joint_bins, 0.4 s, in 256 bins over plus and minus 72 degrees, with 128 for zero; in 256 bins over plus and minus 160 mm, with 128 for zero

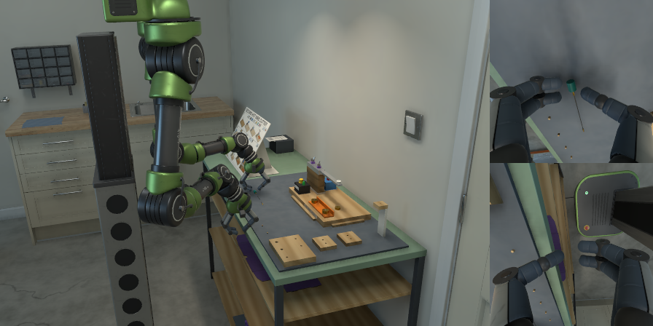R joints -54 -26 113 -34 -64 -117, 276 -42 36, 0 4 -100, -100 0 0, 19, tips 0 -18 130, 12 17 131, -12 17 131. L joints 24 -8 97 30 -62 129, 446 329 24, -1 -1 -100, 94 -34 0, 25, tips 0 21 129, 12 -20 131, -12 -20 131. Torso joints 764. Base. Camera -46 -1343 778, 24 91 -34, 96 -27 -3

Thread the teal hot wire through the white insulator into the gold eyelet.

128 128 128 128 128 128 38 128 128 128 128 128 128 128 128 128 128 128 124 129 131 126 50 128 128 128 128 128 128 128 128 128 128 128 128 128
